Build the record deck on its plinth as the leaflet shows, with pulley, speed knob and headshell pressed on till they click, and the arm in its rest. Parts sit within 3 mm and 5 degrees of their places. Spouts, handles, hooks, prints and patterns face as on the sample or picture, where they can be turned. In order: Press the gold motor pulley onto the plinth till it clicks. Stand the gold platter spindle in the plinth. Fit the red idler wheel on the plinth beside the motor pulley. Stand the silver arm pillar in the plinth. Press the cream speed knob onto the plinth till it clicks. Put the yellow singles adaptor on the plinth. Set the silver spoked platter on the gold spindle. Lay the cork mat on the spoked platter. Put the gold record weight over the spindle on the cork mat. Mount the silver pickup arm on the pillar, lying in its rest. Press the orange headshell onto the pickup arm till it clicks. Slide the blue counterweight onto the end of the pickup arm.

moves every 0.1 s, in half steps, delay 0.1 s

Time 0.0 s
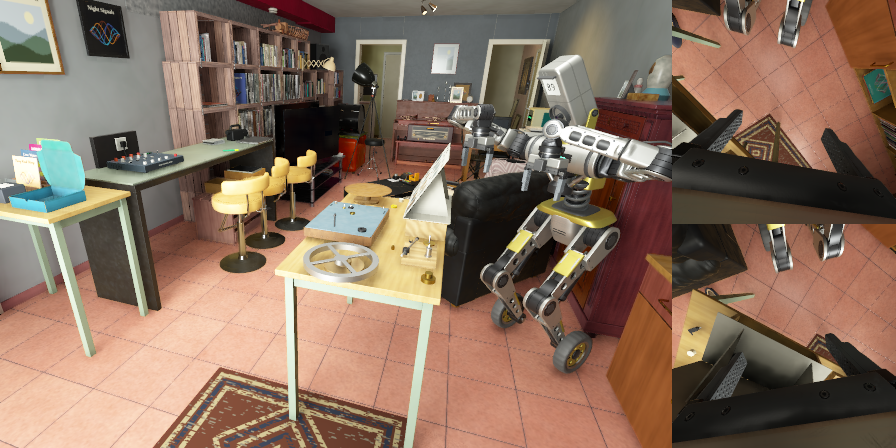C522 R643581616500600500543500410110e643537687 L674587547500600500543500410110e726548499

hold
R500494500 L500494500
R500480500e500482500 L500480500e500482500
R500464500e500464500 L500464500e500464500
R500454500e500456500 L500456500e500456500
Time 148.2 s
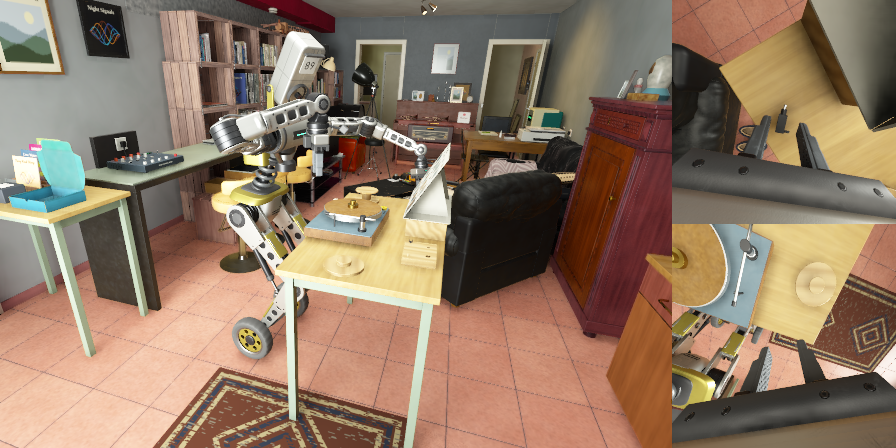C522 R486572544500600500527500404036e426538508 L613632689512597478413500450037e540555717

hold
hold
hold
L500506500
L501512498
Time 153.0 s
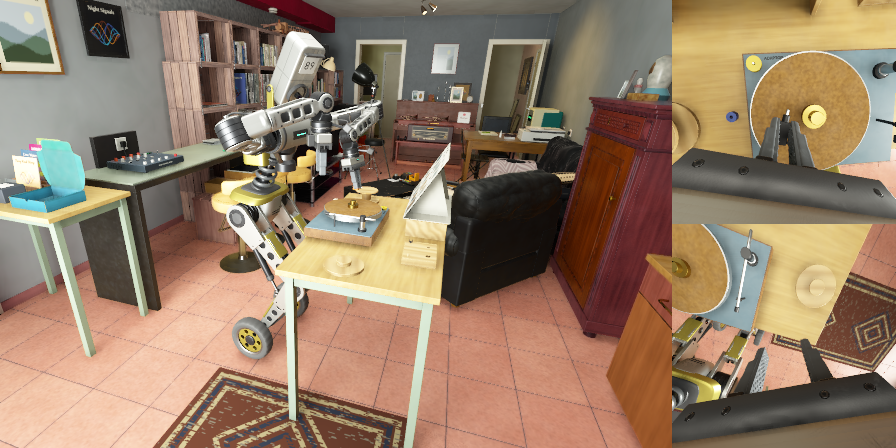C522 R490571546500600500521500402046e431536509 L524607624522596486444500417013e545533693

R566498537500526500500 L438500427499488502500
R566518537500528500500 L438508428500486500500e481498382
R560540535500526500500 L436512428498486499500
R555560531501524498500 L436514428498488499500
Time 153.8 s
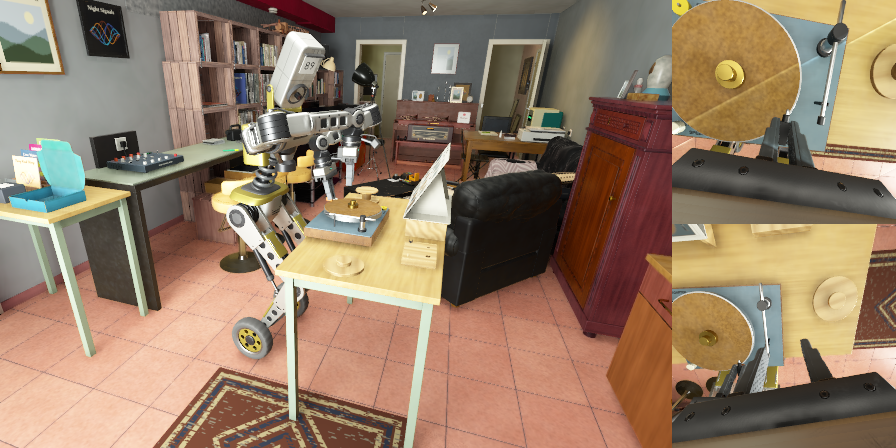C522 R515586560499600500485500401046e458533516 L496610593524597491461501408013e535535644

R542582525501518498500 L455534458500492500500
R537572521501516498500 L468530470500494500500
R530560518500512500500 L479524480
R521542513498508499500 L489514490
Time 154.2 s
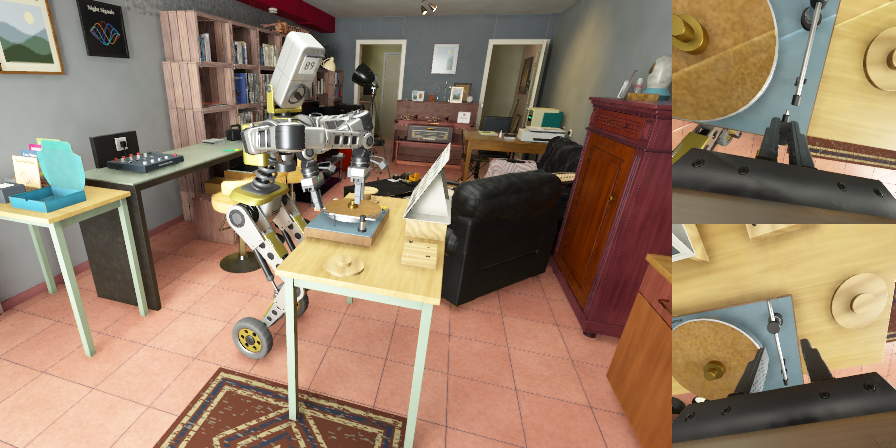C522 R524604565499600500472500404046e469540519 L486617583525597492467501405013e526541631

R514528509498506499500 L495508496
hold
R502504501
hold
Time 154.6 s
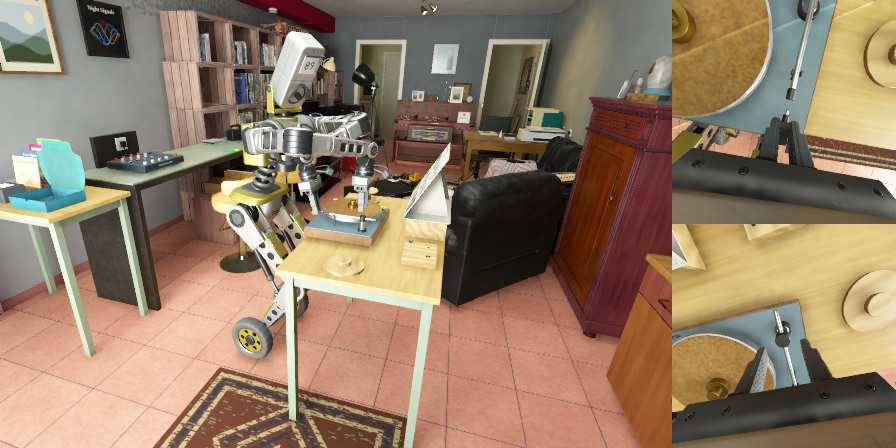C522 R527610567499600499467499406046e473543522 L485619582524597492467500405013e524542629

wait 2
R500506500
R500514500503500499500
R502524501
R502532501
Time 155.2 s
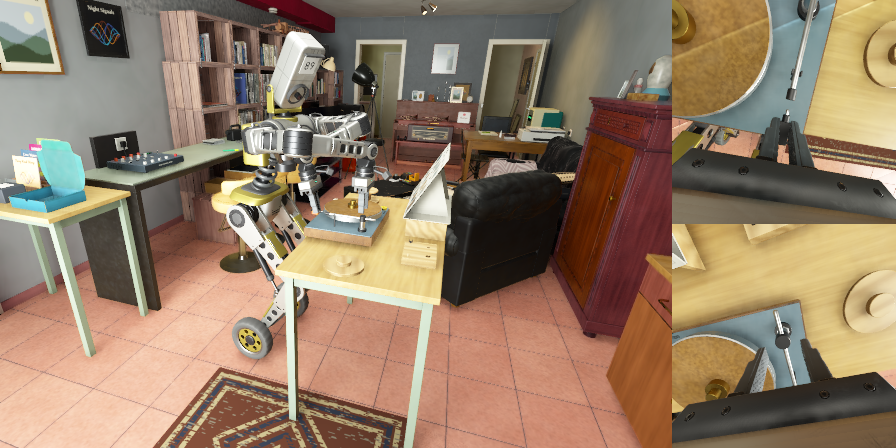C522 R527612567500600500467500406046e473544522 L485619582524597492467500405013e524542629

R501536503
R501532503
R500520500
R501512498
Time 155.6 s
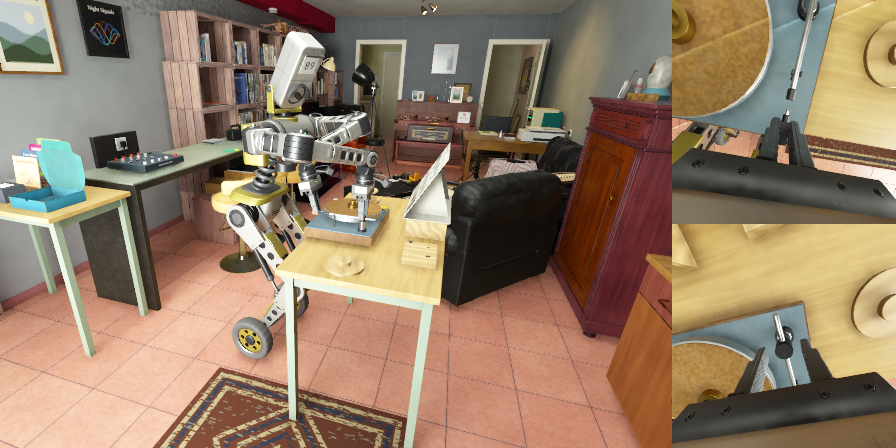C522 R528619568500600501467501406046e474548522 L485619582524597492467500405013e524542629

hold
hold
R499498502500500500466
hold
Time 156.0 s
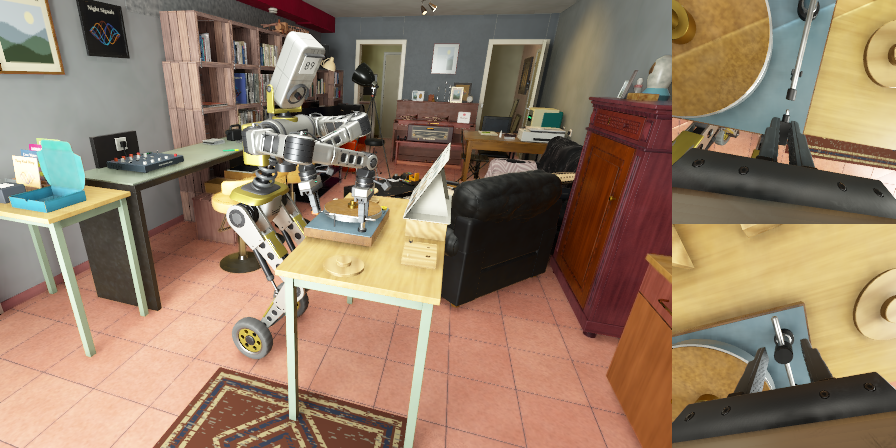C522 R528621567500600501467500406046e474549522 L485619582524597492467500405013e524542629

R500500500
hold
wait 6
L503502499
hold
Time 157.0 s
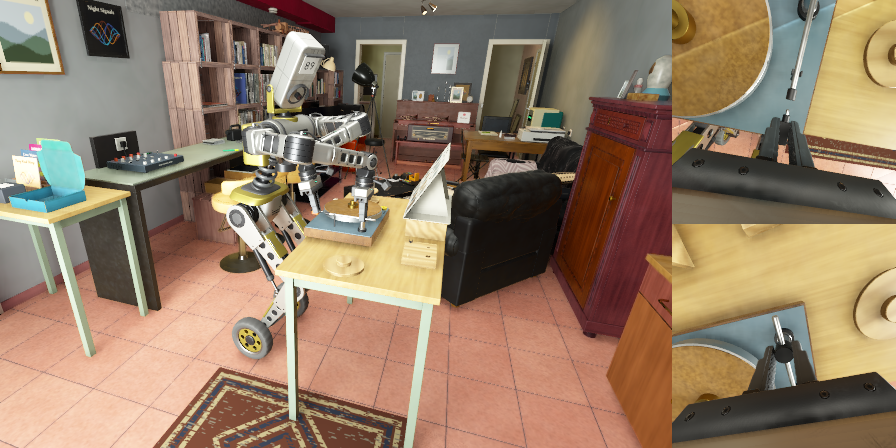C522 R528620568500600501467501406023e474549522 L485619582524597492467500405013e524542629

L505504497
L508504496
L510504495
L512502496
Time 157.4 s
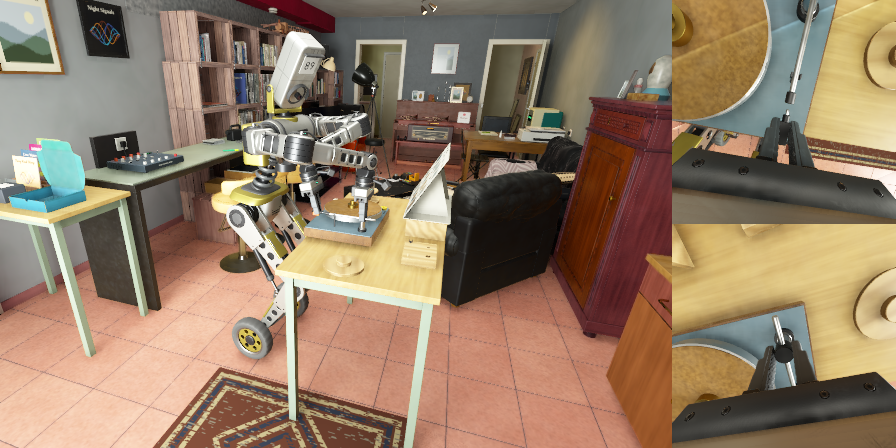C522 R528620568500600501467501406023e474549522 L486620581524597492467500405013e525543629

L514500496
L516500495
R493500502 L516500495
R488500504 L516500495
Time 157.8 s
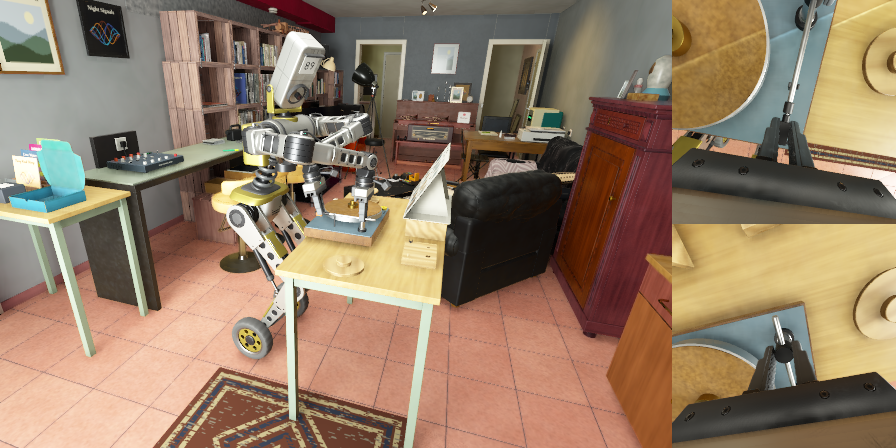C522 R528620567500600501467501406023e474549522 L489620580524597492467500405013e526543631

R481502506 L522500492
R478502509e493490496 L527500490
R475504513501498503500e493490496 L528500491
R472504514e495498496 L530500491
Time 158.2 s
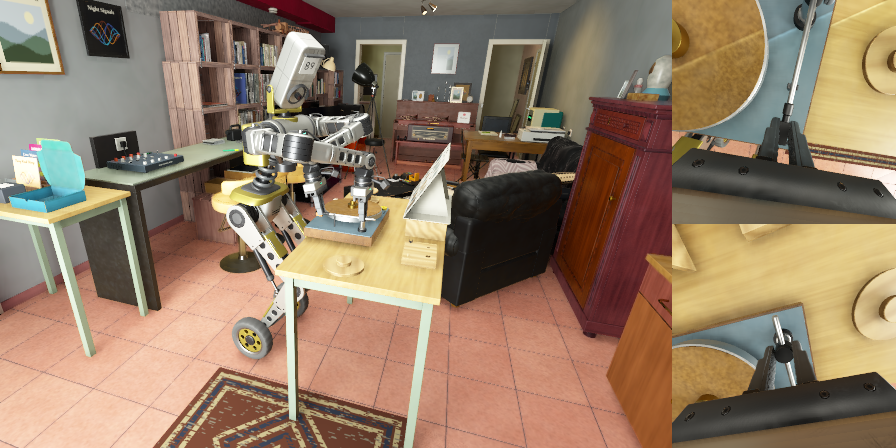C522 R527620567503600500466501406023e473548521 L489620580523597492466500406013e526543631

L533500490
hold
hold
R486506510 L516500495
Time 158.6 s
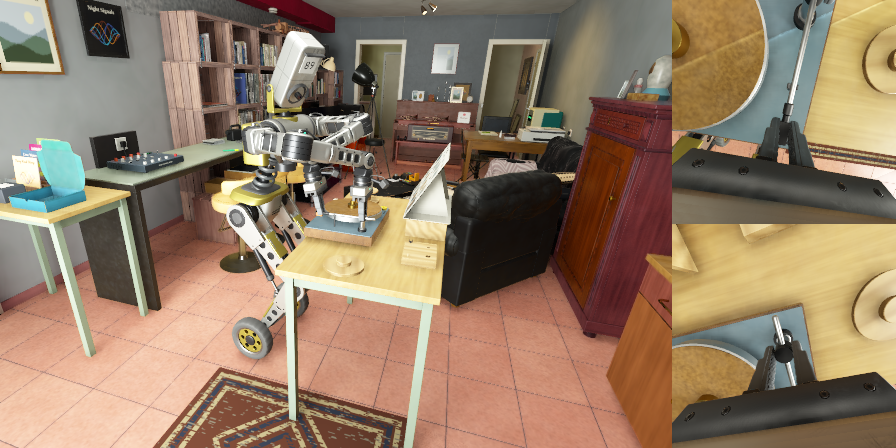C522 R527620567504600499466501406023e472547521 L489620580523597492466500406013e526543631

R498506506503498509513 L504500499
R501504503502498507500 L501500498
hold
hold
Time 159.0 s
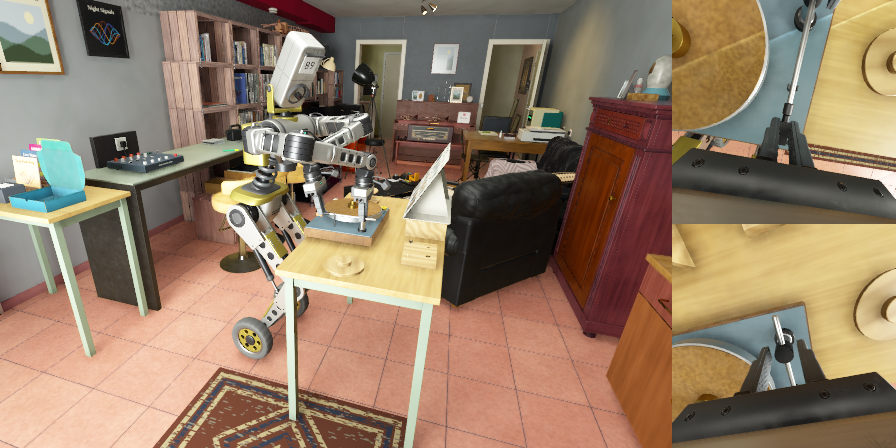C522 R528620568501600500467501405036e474548522 L489620580524597492467500405013e526543631

hold
R500494500
R501484498
R497468497
R493454496
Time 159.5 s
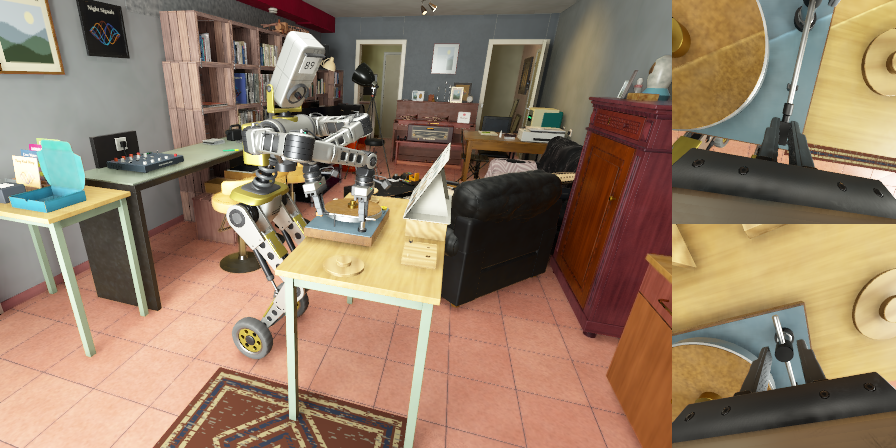C522 R528619567500600500467500405036e474547522 L489620580524597492468500405013e526543631

R485442489
R472434482
R457430471
R446430465
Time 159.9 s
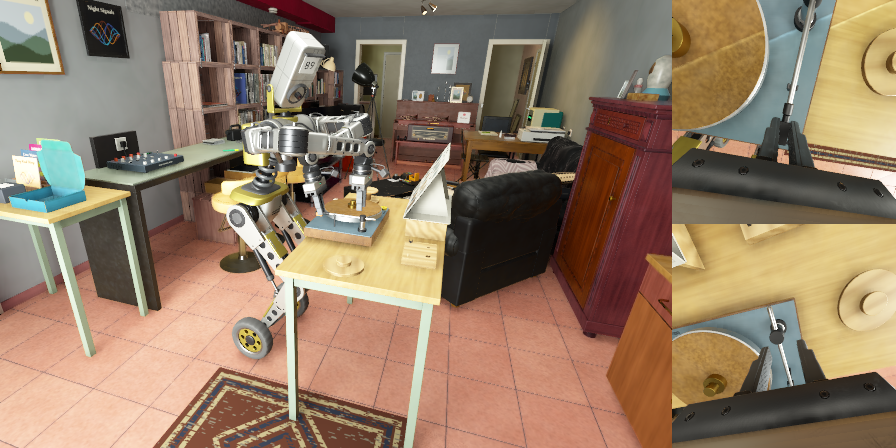C522 R524607565500600500467501405036e469542519 L489620580524597492467500405013e526543631

R441432463501500503500 L500502500
R439434463 L499502502500500500513
R437436462
R436438459499500502500
